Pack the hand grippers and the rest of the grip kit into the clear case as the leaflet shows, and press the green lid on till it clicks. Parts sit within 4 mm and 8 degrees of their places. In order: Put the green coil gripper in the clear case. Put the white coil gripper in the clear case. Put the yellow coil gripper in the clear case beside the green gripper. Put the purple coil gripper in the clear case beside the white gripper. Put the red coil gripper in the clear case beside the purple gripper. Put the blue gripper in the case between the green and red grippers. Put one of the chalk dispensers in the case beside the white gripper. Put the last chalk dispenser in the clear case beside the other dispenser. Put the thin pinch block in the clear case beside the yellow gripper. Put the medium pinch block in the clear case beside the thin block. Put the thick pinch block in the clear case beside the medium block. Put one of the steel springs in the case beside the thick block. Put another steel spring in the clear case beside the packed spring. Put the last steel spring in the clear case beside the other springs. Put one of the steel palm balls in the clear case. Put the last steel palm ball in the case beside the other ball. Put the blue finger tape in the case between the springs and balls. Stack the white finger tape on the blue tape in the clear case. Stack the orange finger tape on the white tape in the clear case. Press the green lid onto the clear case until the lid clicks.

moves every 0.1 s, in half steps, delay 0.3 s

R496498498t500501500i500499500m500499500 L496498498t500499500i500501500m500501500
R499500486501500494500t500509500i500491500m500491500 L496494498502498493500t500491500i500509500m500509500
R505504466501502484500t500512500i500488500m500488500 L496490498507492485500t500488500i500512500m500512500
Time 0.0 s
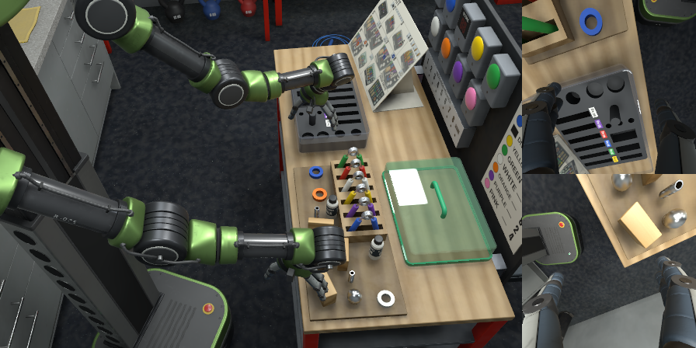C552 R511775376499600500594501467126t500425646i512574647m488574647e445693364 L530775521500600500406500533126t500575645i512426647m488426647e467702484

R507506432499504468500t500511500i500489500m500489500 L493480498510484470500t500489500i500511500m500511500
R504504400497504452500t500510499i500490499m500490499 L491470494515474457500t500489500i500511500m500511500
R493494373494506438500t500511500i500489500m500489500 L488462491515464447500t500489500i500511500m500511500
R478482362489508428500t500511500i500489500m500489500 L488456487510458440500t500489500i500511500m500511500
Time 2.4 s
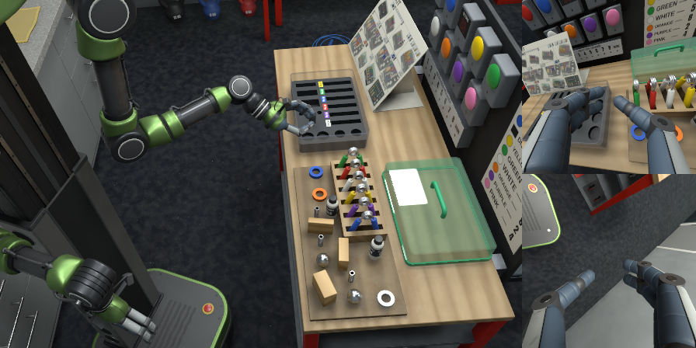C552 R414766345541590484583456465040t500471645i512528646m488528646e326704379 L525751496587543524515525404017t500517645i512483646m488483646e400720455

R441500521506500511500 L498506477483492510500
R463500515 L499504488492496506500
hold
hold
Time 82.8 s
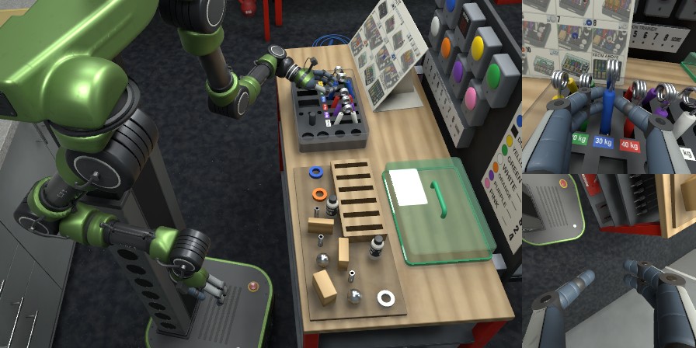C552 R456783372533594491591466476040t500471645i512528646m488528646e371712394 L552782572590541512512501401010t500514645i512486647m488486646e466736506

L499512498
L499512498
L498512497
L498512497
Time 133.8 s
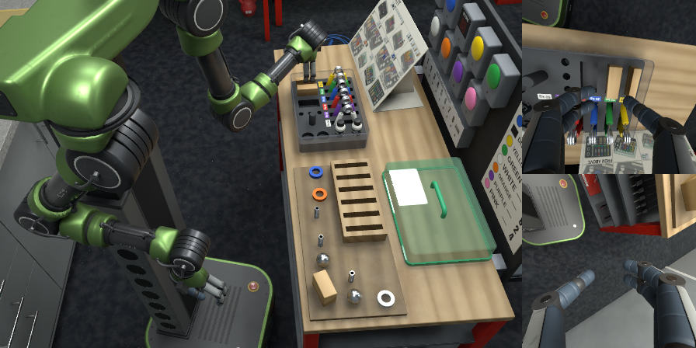C552 R456783372533594491591466476040t500471645i512528646m488528646e371712393 L529769571501600509493491599044t500531645i512470647m488470647e467738494

L500498341
L500500341
L500502341499498496500
L500504341500496490500
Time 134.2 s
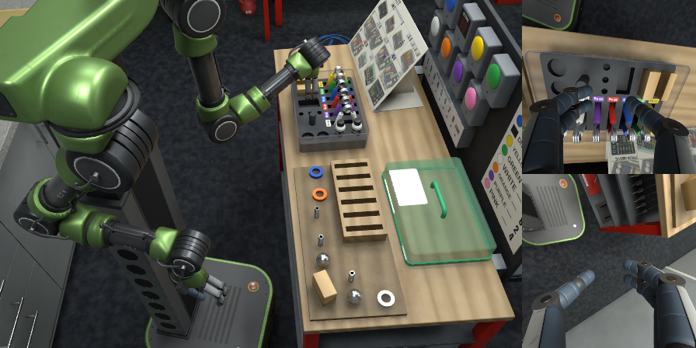C552 R456783372533594491591466476040t500471645i512528646m488528646e371712393 L529768546501600510493490599046t500532645i512469647m488469647e456738485

L498504342502490476500
L496504346502480456500
L494504353493468440500
L493504359482462431500
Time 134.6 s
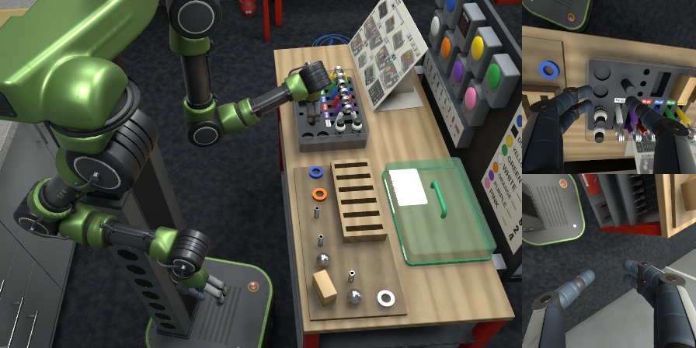C552 R456783372533594491591466476040t500471645i512528646m488528646e371712393 L529769519506599511491489599046t500532645i512469647m488469647e445738484

L492504364467460435500
L494506368453460443500
L497506371440462452500
L499508374430464462500
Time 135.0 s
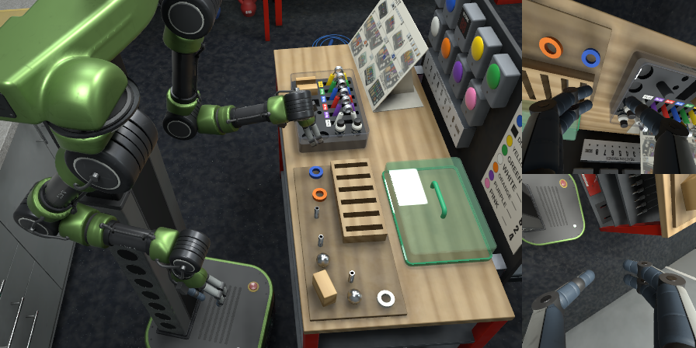C552 R456783371533594491591466476040t500471645i512528646m488528646e371712393 L529769495539592510470503595046t500532645i512469647m488469647e431735491

L499506374424466474500
L499506374420468487500
L499506374418470501500
L502508374420472512500
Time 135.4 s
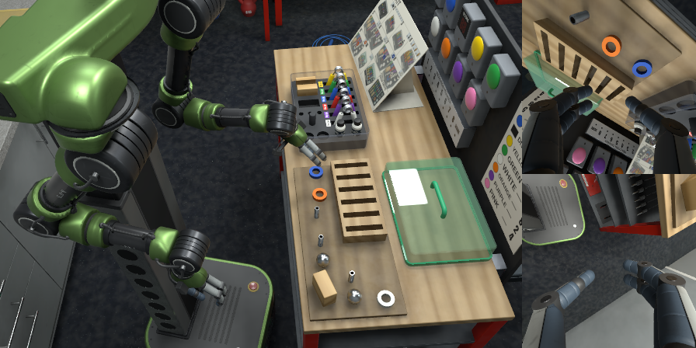C552 R456783372533594491591466476040t500471645i512528646m488528646e371712394 L529770473560579490456543579046t500532645i512469647m488469647e426732499

L504506370422472525500
L505506369427472539500
L506506366435470550500
L507506365447468559500
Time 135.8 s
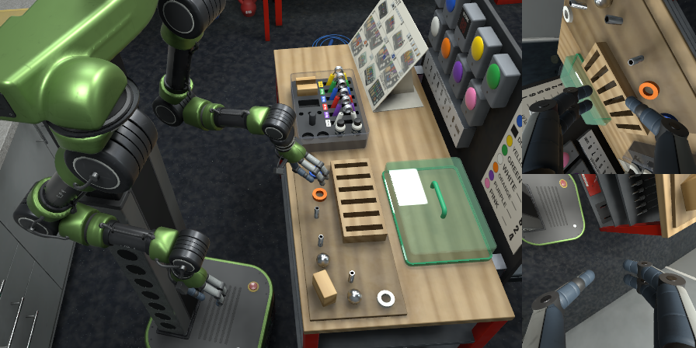C552 R456783372533594491591466476040t500471645i512528646m488528646e371712394 L529771451561571466443570544046t500532645i512469647m488469647e428733499

L508508362457466566500
L507508361469464573500
L507510358482462573500
L507512355496460575500
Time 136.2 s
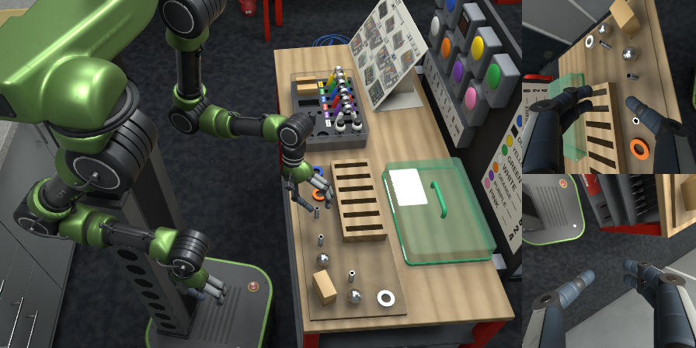C552 R456783372533594491591466476040t500471645i512528646m488528646e371712394 L529772429547575453418557509046t500532645i512469647m488469647e443737492

L507516355507458574500
L506522356519458570500
L505526372528464561500
L502530399532472551500
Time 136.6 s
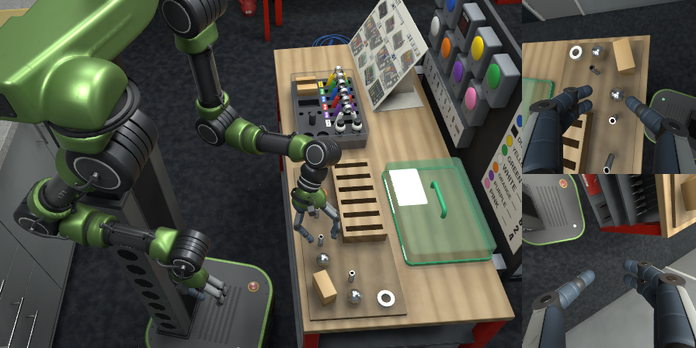C552 R456783372533594491591466476040t500471645i512528646m488528646e371712393 L530775405523587457403519485046t500532645i512469647m488469647e464738480

L502534432526480535500
L500536460
L499532481506494508500
L498518494
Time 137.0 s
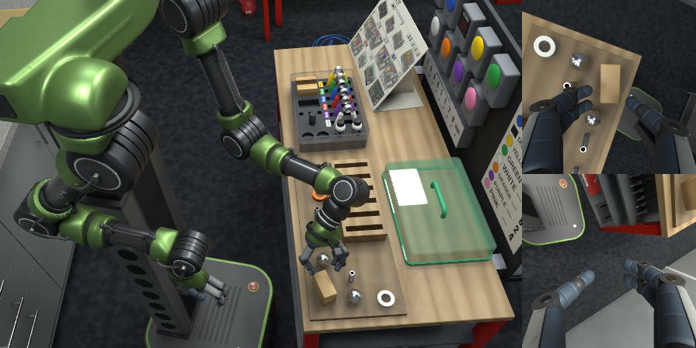C552 R456783371533594491591466476040t500471645i512528646m488528646e371712393 L530780387501597475405492468046t500532645i512469647m488469647e481732463

hold
hold
hold
hold
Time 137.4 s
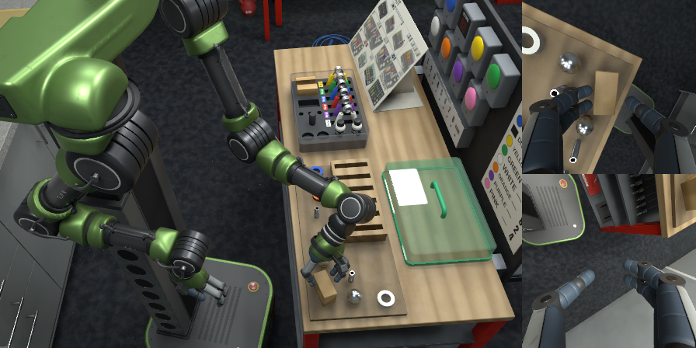C552 R456783371533594491591466476040t500471645i512528646m488528646e371712394 L530784385498597478407490466046t500532645i512469647m488469647e484731461

hold
L500500503
hold
L498500504
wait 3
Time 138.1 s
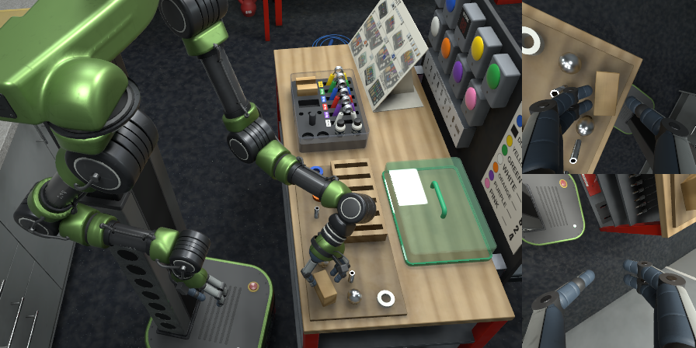C552 R456783371533594491591466476040t500471645i512528646m488528646e371712394 L530784385498597478407490466046t500532645i512469647m488469647e484731461

L502516499498502501500
L504532499497504500500
L504542499
L503540500t500496500i500504500m500504500
L498528501t500495500i500505500m500505500
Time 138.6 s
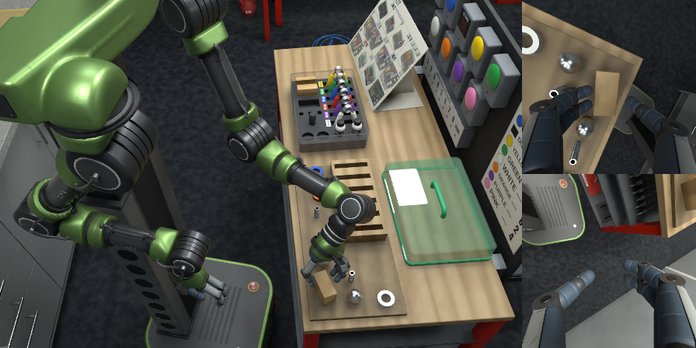C552 R456783371533594491591466476040t500471645i512528646m488528646e371712394 L530787385497597477406489467046t500532645i512469647m488469647e484731461

Li500505500m500505500
Lt500495500i500505500m500505500
Lt500495500i500505500m500505500
Lt500499500i500501500m500501500
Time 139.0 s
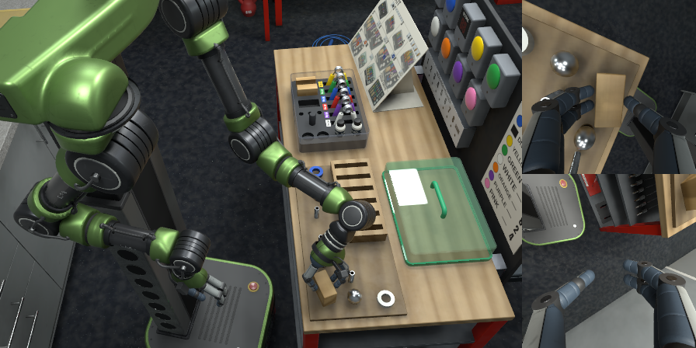C552 R456783371533594491591466476040t500471645i512528646m488528646e371712394 L531792384497597477406490467038t500528645i512473647m488473647e485731460

Lt500496499i500504499m500504499
Lt500491497i500507498m500508498
L498496501t500487496i500510497m500511497
L500476503
L499452508500502497500t500487496i500511497m500511497
L499424536495506484500
L495408568489512468500m500512497
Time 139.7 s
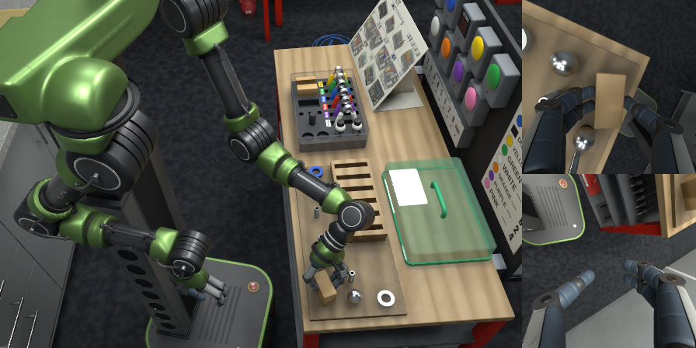C552 R456783371533594491591466476040t500471645i512528646m488528646e371712394 L531792384497597477406490467033t500525645i512475646m488475647e484731460

L494414609486518451500t500488497
L491428636486524441500
L490448654491532434500
L490460662496538431500
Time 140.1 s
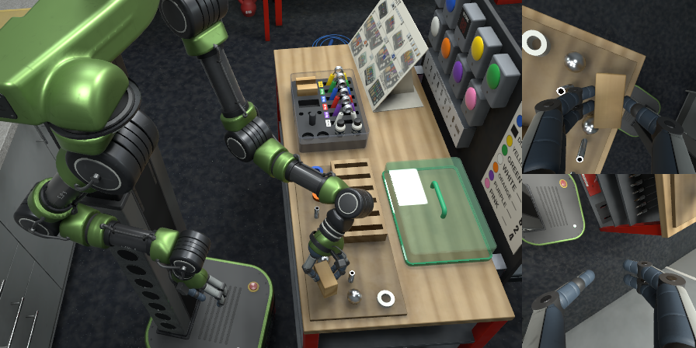C552 R456783371533594492591466476040t500471645i512528646m488528646e371712394 L531780391507596473404499472033t500525645i512475646m488475647e476735469

L492470665505544432500
L494474664515548432500
L494480661522554436500
L496482660532558442500
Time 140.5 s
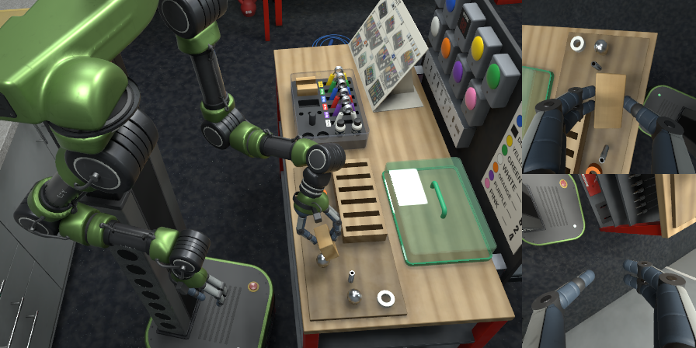C552 R456783372533594491591466476040t500471645i512528646m488528646e371712394 L531771416536586463407534488033t500525645i512475646m488475647e455738487

L498486658542562452500
L496486657551562462500
L498488656557564476500
L500490654560564488500
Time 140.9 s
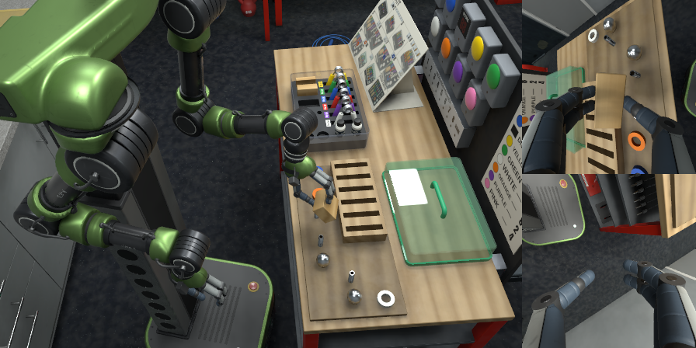C552 R456783372533594491591466476040t500471645i512528646m488528646e371712394 L530767443553574458426564521033t500525645i512475646m488475647e435736493

L502490655563562501500
L502490655564560512500
L505490658562556524500
L503492659561554535500
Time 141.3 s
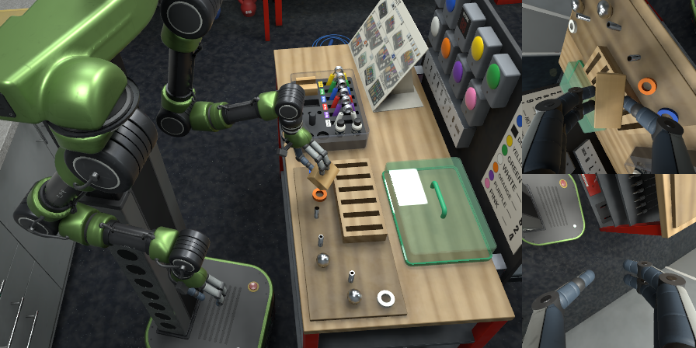C552 R456783372533594491591466476040t500471645i512528646m488528646e371712394 L530765469549579462452560564033t500525645i512475646m488475647e430735488

L504492661556548546500
L504494661552544554500
L506494662546538558500
L506494662538532559500
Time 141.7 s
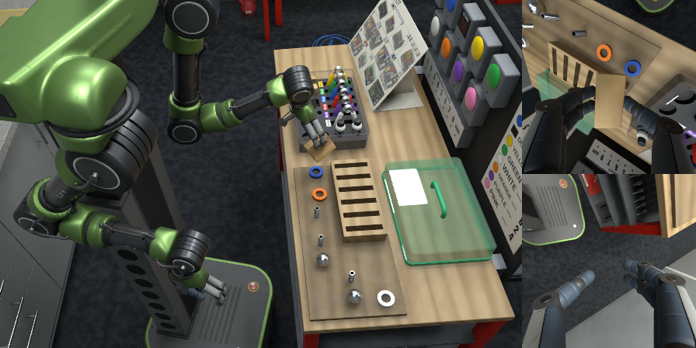C552 R456783372533594491591466476040t500471645i512528646m488528646e371712394 L530764495527594479473528592033t500525645i512475646m488475647e442737484

L505494665529524553500
L502496665522518543500
L501498666
L498500663508506514500
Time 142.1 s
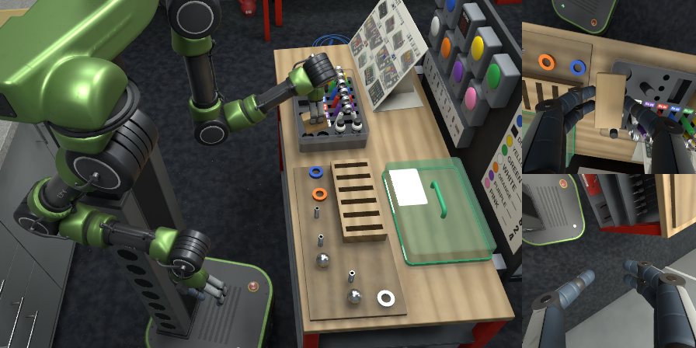C552 R456783372533594491591466476040t500471645i512528646m488528646e371712394 L530763522494600501490499599033t500525645i512475646m488475647e459738486

L499504650
L499508630
L498522596
L498538561
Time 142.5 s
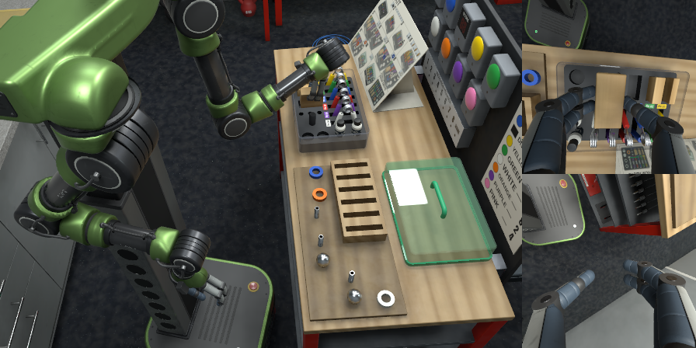C552 R456783372533594491591466476040t500471645i512528646m488528646e371712394 L530763550479597508496491600033t500525645i512475646m488475647e470737492

L499564528
L498580511
L498578501
L499560498
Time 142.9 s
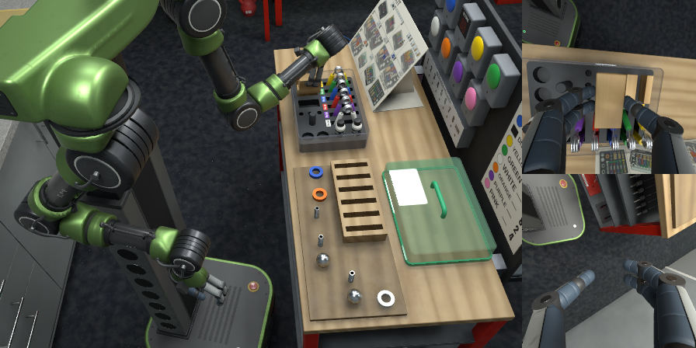C552 R456783372533594491591466476040t500471645i512528646m488528646e371712394 L530768565478597508497491600033t500525645i512475646m488475647e473736496

L499536498
hold
hold
hold
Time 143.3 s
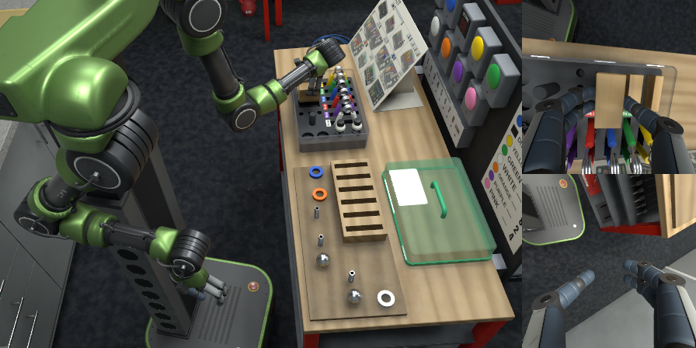C552 R456783372533594491591466476040t500471645i512528646m488528646e371712394 L530780566478597509497490599033t500525645i512475646m488475647e472737496

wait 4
L500496497
hold
hold
L499498498
hold
hold
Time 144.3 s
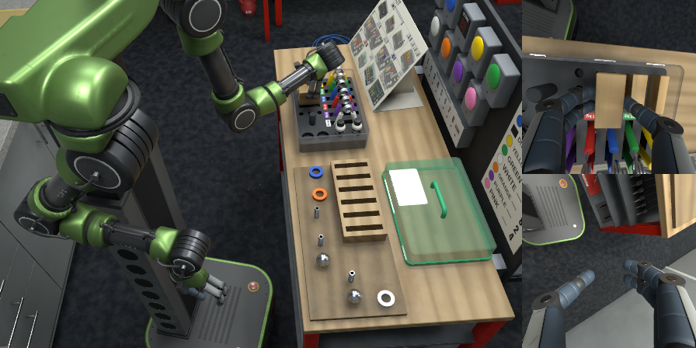C552 R456783372533594491591466476040t500471645i512528646m488528646e371712394 L530781566478597509497490599033t500525645i512475646m488475647e472737495

L496498498499500498500
L496500498498498497500
L496502498
L499506498
L499508498499500498500
L499510498
L499510498
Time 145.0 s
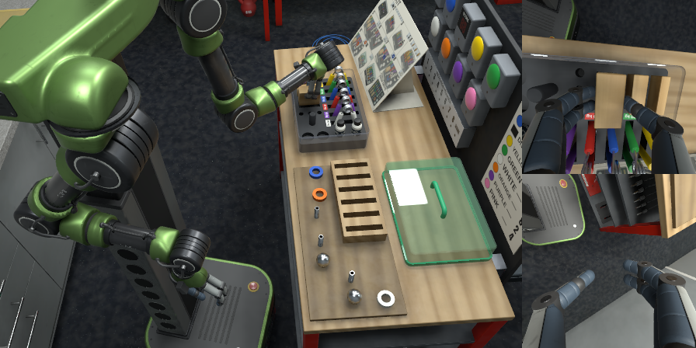C552 R456783372533594491591466476040t500471645i512528646m488528646e371712394 L530781566479598508496491600033t500525645i512475646m488475647e471737495

L499512498
L499512498
L499512498
L499510498
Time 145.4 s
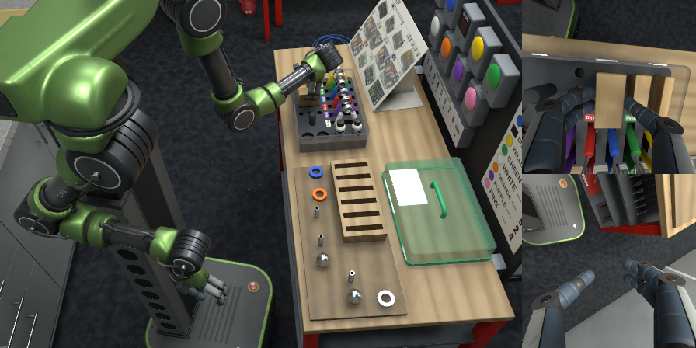C552 R456783372533594491591466476040t500471645i512528646m488528646e371712394 L530783566480598508496491600033t500525645i512475646m488475647e471737495

L499510498
L499510498
L499512498
L500512500
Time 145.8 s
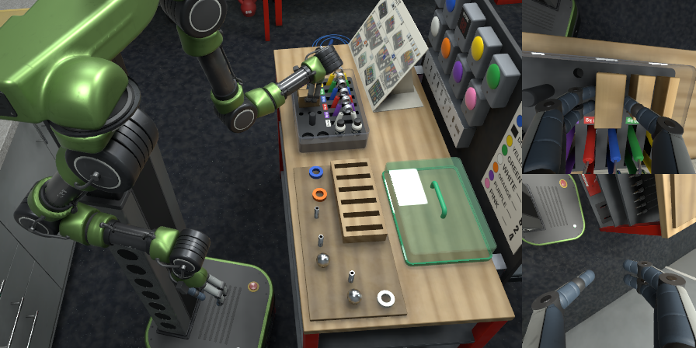C552 R456783372533594491591466476040t500471645i512528646m488528646e371712394 L530786566480598508496491600033t500525645i512475646m488475647e471737495

L500512500
L500510500
L499510498
L499508498
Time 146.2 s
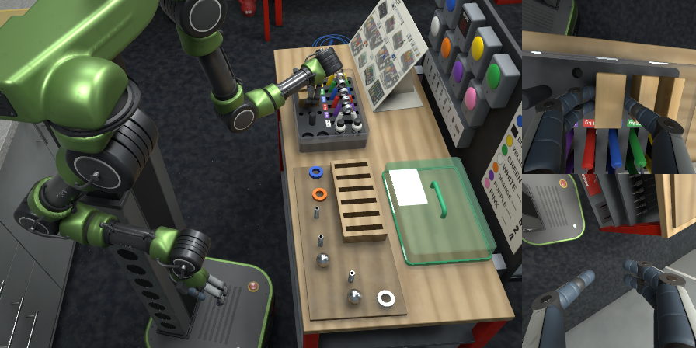C552 R456783372533594491591466476040t500471645i512528646m488528646e371712394 L530788566480598508496492600033t500525645i512475646m488475647e471737495

hold
hold
hold
L499500498t500491498i500508498m500509497
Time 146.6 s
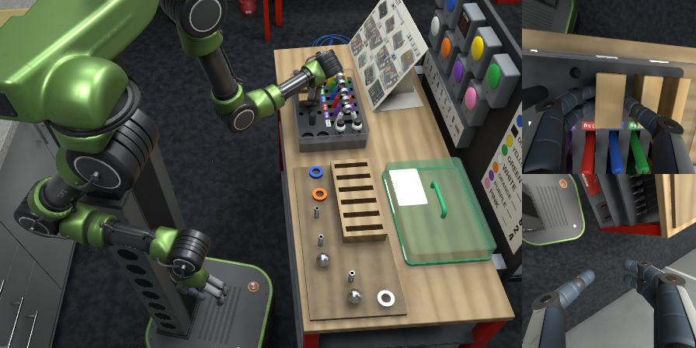C552 R456783372533594491591466476040t500471645i512528646m488528646e371712394 L530790566480598508496491600033t500525645i512475646m488475647e471737495

Lt500497499i500503499m500503499
Lt500501500i500499500m500499500
Lt500502500i500498500m500498500
Lt500502500i500497500m500497500
hold
L499494498t500501500i500499500
L499476498m500499500
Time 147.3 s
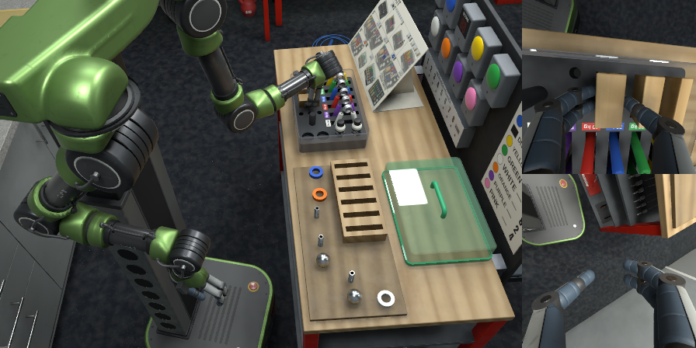C552 R456783372533594491591466476040t500471645i512528646m488528646e371712394 L530790566480598508496491600038t500528645i512473646m488473647e471737495

L498452491t500496500i500504500m500505500
L498434467497504500500t500489500i500511500m500511500
L498426434497510500500t500497499i500503499m500503499
L499438394494516499500t500498500i500502500m500503500
L499454364493520498500t500499500i500501500m500501500
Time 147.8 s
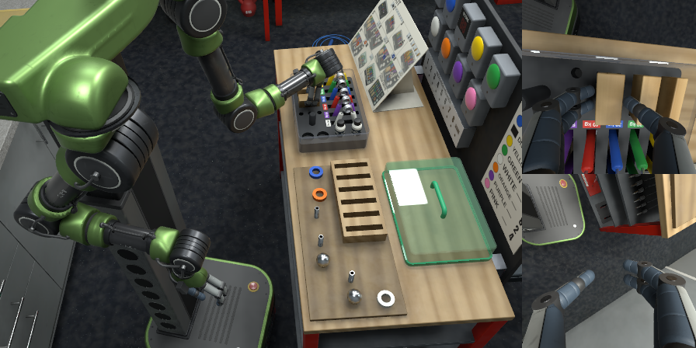C552 R456783372533594491591466476040t500471645i512528646m488528646e371712394 L530786565480598508496491600036t500527645i512473647m488474647e470737494

L499472344490524497500t500494499i500505499m500506499
L499484337490526497500t500498500i500502500m500503500
L500492336490528497500t500497500i500504500m500504500
L500498336490530497500t500497500i500502500m500503500
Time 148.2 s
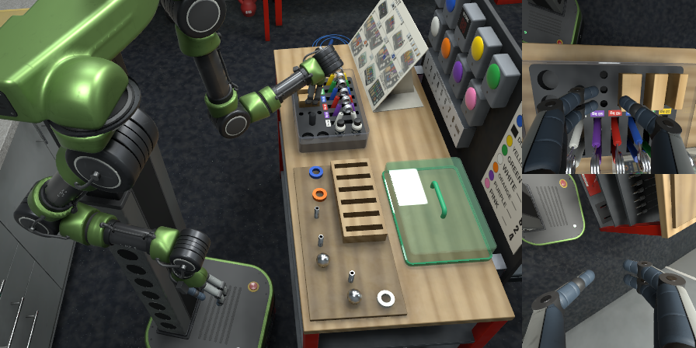C552 R456783372533594491591466476040t500471645i512528646m488528646e371712393 L530776548482598507505494600027t500522645i512478646m488478647e462738488

L500500336489530496500t500499501i500502501m500502500
L499502334489532496500t500498499i500502499m500503499
L499504334489532496500t500493498i500506499m500506498
L500506336489534496500t500500501i500501500m500499500
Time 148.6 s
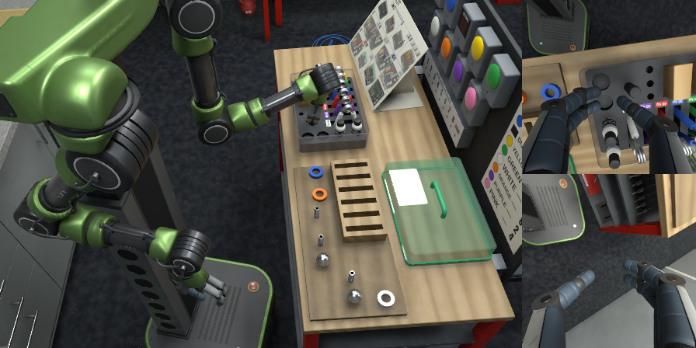C552 R456783372533594491591466476040t500471645i512528646m488528646e371712393 L531774520485599506522498598018t500518645i512482646m488483646e451738485

L500508336488532494500t500502501m500498501
L500510336488532494500
L500512336488532494500
L502514334489532496500
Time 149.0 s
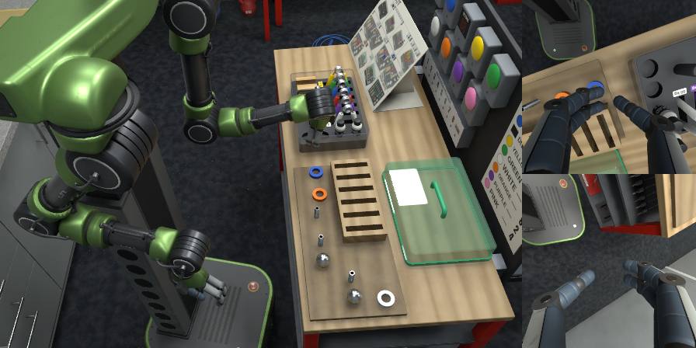C552 R456783372533594491591466476040t500471645i512528646m488528646e371712393 L531775493488599503540501592013t500515645i512485646m488486646e447738487

L502514334491530494500
L502516334491528494500
L500520336492526496500
L501524340492526496500
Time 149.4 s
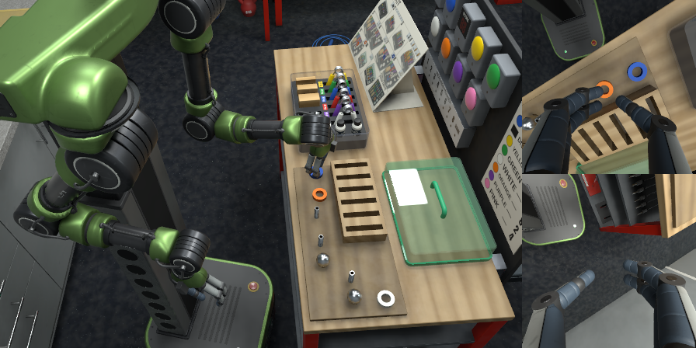C552 R456783372533594491591466476040t500471645i512528646m488528646e371712393 L531777465492600500556504583018t500518645i512483646m488483647e451738488

L501528353495522496500
L501532373495518496500
L501534407
L500532440
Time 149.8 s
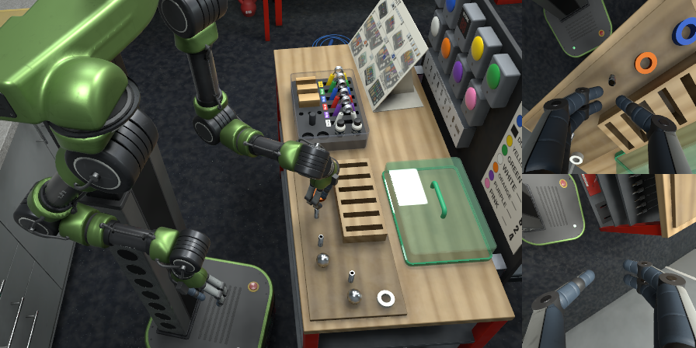C552 R456783372533594491591466476040t500471645i512528646m488528646e371712393 L531780438495600498568505573018t500518645i512483646m488483647e460738482

L500522470497502500500
hold
hold
hold
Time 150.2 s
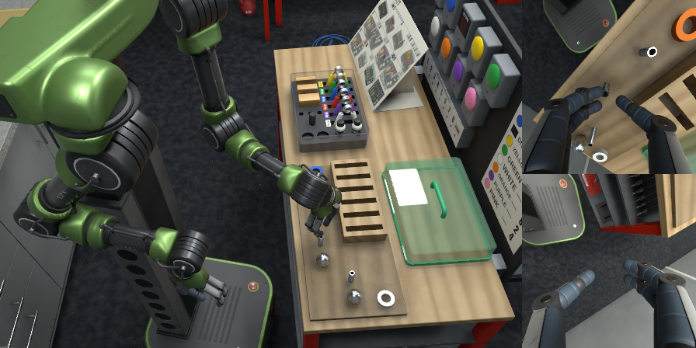C552 R456783371533594491591466476040t500471645i512528646m488528646e371712393 L531786423496600497573505568018t500518645i512483646m488483647e464738477

hold
hold
hold
L500500503
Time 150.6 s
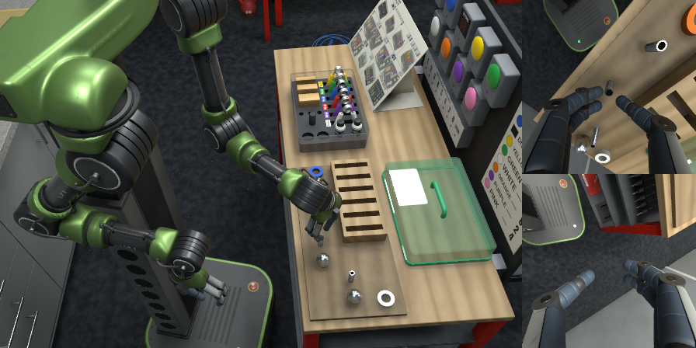C552 R456783371533594491591466476040t500471645i512528646m488528646e371712394 L532787422496600496573506568018t500518645i512483646m488483647e464738476

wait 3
L500516503
L500532503
L500542503
L501540502499500498500t500496500i500504500m500504500
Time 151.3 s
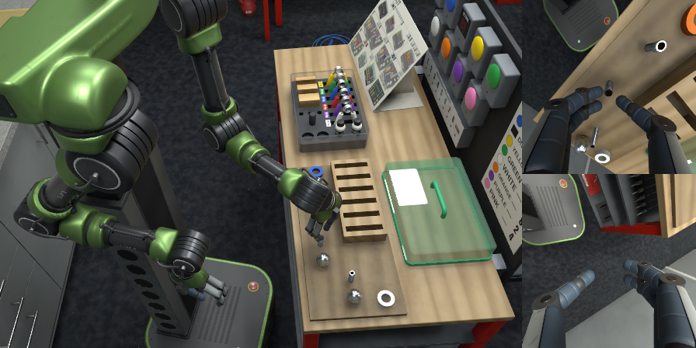C552 R456783371533594491591466476040t500471645i512528646m488528646e371712394 L532787422496600496573506568018t500518645i512483646m488483647e464738477

L501526502m500505500
L498514501t500496500i500504500m500505500
L498504501t500495500i500505500m500505500
Lm500505500
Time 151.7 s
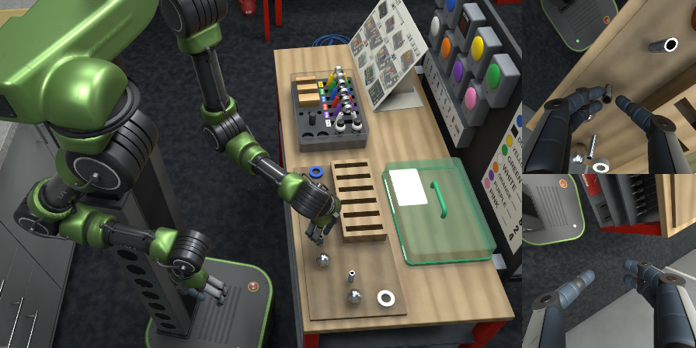C552 R456783371533594491591466476040t500471645i512528646m488528646e371712394 L532794423496600496573505568013t500516645i512486646m488486647e464738477

Lt500495500i500505500m500505500
Lt500501500i500499500m500506500
Lt500498499i500502499m500502499
Lt500494498i500505498m500504498
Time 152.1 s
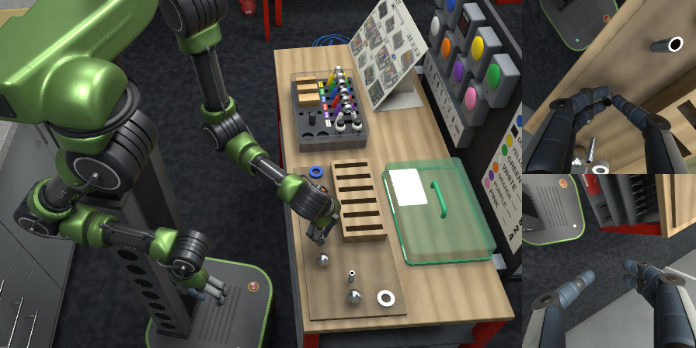C552 R456783371533594491591466476040t500471645i512528646m488528646e371712394 L532794423496600496573505568005t500512646i512489647m488490647e464738477

Lt500490496i500508497m500505497
L500496500t500492497i500506498m500504498
L500476500i500507498m500504498
L500452503
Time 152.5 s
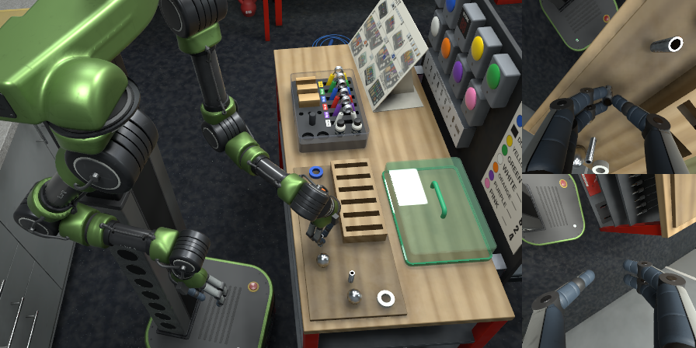C552 R456783371533594491591466476040t500471645i512528646m488528646e371712394 L532794423496600496573505568003t500511645i512489647m488492647e464738477

L498416511498494497500
L496390525496486495500
L494382559494478492500i500508497m500505498
L490392594494472492500t500492497
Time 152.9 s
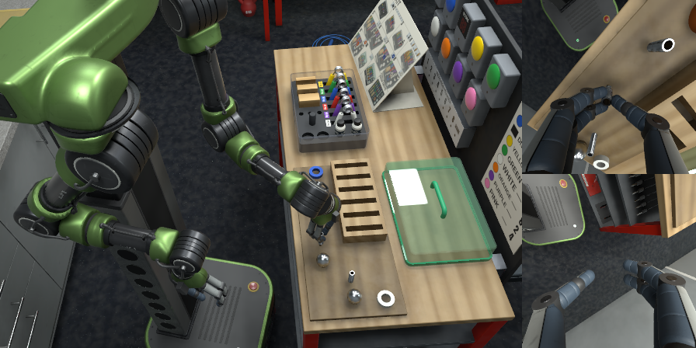C552 R456783371533594491591466476040t500471645i512528646m488528646e371712394 L532788423497600496573505569003t500511645i512489647m488492646e463738477

L488416628496466491500t500491496i500509496m500506498
L485440648496462491500
L486462659497458492500
L484476663498456494500
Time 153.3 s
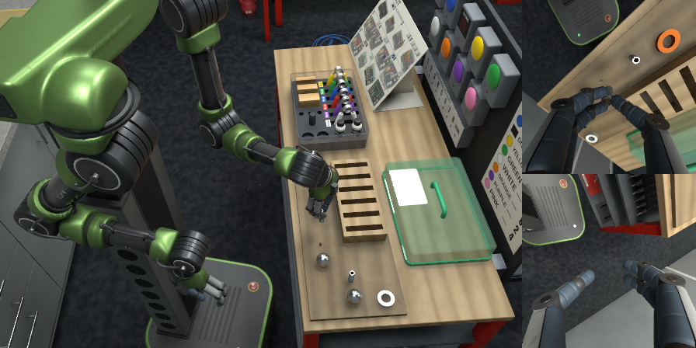C552 R456783371533594491591466476040t500471645i512528646m488528646e371712394 L531769436503600492562505578003t500511645i512489647m488492646e459738483

L485488665501454494500
L484494663501454494500
L485502665502452496500
L485506665502452499500
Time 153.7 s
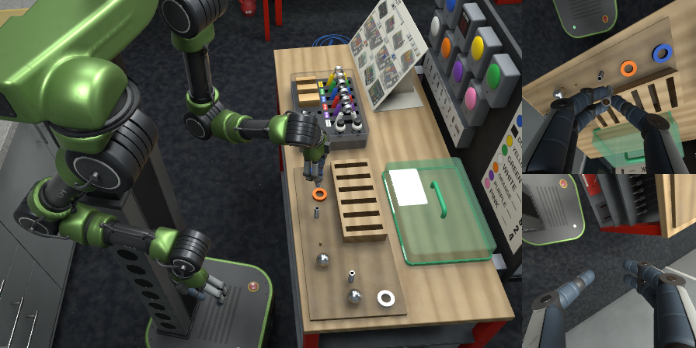C552 R456783372533594491591466476040t500471645i512528646m488528646e371712394 L529764462509599491541505591002t500510645i512489647m488493647e446738491

L485510665503452500500
L487512664502452503500
L487518664502452506500
L487522664500454507500
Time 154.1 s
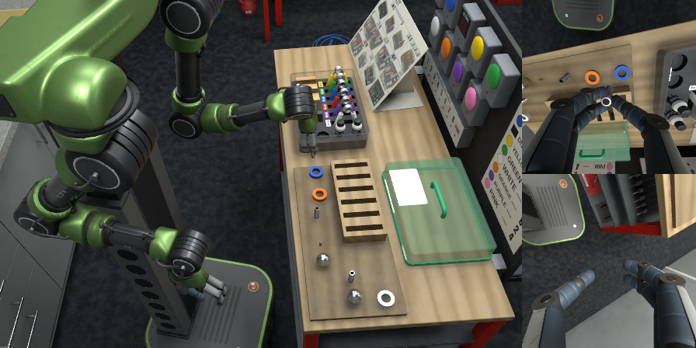C552 R456783372533594491591466476040t500471645i512528646m488528646e371712394 L527764490512599493515505599002t500510645i512489647m488493647e437736488

L487526664499456508500
L487530664499458508500
L488538663497460510500
L486546657496464511500t500492497i500510496
